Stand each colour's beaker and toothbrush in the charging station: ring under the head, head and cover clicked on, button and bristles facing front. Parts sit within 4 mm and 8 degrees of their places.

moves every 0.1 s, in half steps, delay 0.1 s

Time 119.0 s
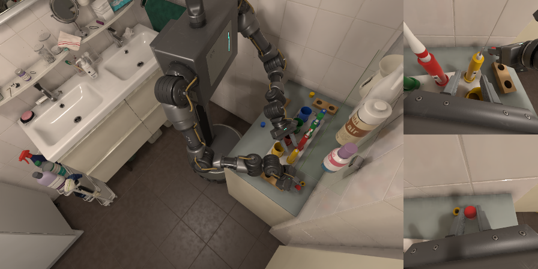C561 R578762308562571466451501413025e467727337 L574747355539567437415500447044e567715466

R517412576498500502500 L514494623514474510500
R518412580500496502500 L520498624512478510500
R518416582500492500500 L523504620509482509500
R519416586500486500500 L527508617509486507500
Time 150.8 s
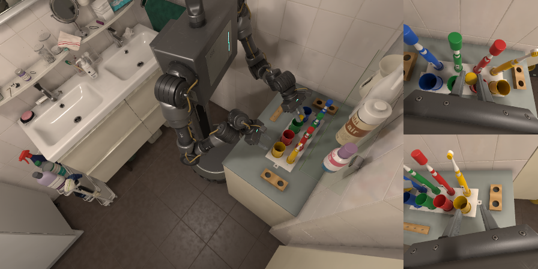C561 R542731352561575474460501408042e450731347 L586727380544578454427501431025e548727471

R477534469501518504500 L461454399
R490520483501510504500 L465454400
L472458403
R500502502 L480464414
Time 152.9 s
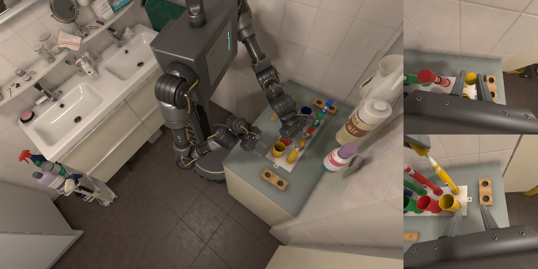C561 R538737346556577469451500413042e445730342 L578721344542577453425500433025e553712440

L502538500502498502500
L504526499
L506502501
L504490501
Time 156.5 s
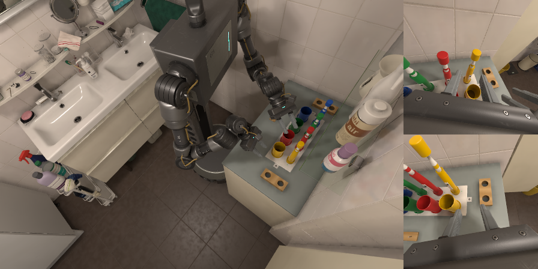C561 R538737346556577469451500413042e445730342 L570719362537558427411501455042e544728469

hold
hold
L498498500
hold
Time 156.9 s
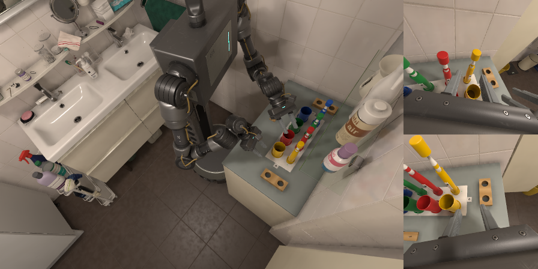C561 R538737346556577469451500413042e445730342 L570719362537558427411500455042e544728469

hold
L498500500
hold
hold
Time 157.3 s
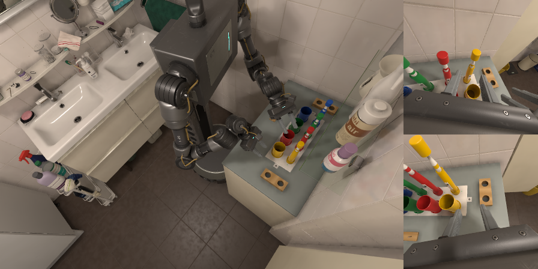C561 R538737346556577469451500413042e445730342 L569718363537558427411500455042e545727469

hold
hold
hold
hold
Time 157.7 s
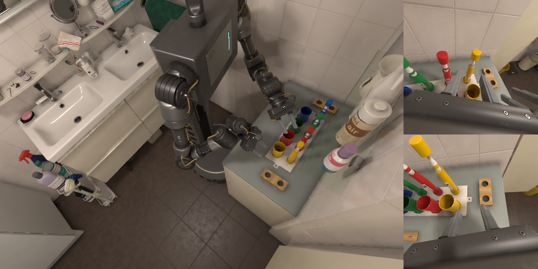C561 R538737346556577469451500413042e445730342 L569718363537558427411500455042e545727469

hold
hold
hold
hold
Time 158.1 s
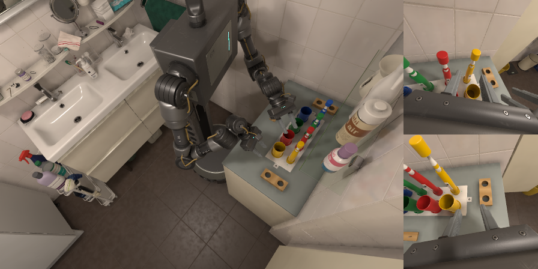C561 R538737346556577469451500413042e445730342 L569718362537558427411500455042e545727469

done
